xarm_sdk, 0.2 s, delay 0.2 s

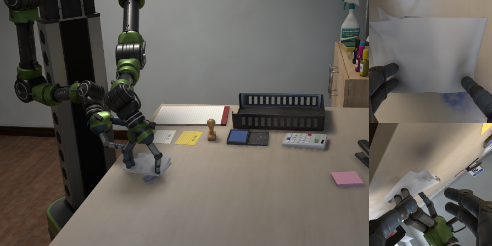R 540 -78 68, 81 42 -42, -15 83 53, 39, tips 0 -29 146, 12 28 147, -12 28 146. L 667 -84 19, 0 0 -100, 90 45 0, 89, tips 0 53 145, 12 -53 147, -12 -53 146. Camera 1964 -700 714, -80 48 -36, 53 84 -6
right.set_servo_cartesian([539.8, -77.8, 68.4, 128.4, 47.3, 147.6])
right.set_gripper_position(265)
right.move_thumb(0.0, -28.7, 145.7)
right.move_index(11.5, 27.7, 146.8)
right.move_middle(-11.5, 27.6, 146.4)
left.set_servo_cartesian([667.4, -83.9, 19.4, -179.8, -0.1, 116.5])
left.set_gripper_position(598)
left.move_thumb(0.0, 52.8, 145.0)
left.move_index(11.5, -52.9, 146.9)
left.move_middle(-11.5, -53.0, 146.4)

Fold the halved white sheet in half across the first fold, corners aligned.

right.set_servo_cartesian([553.4, -76.5, 56.9, 128.1, 18.2, 129.5])
right.set_gripper_position(264)
right.move_index(11.5, 27.6, 146.7)
right.move_middle(-11.5, 27.7, 146.4)
left.set_servo_cartesian([667.3, -84.1, 19.1, -179.8, -0.1, 116.5])
left.set_gripper_position(578)
left.move_thumb(0.0, 51.8, 146.0)
left.move_index(11.5, -51.7, 147.1)
left.move_middle(-11.5, -50.8, 146.6)
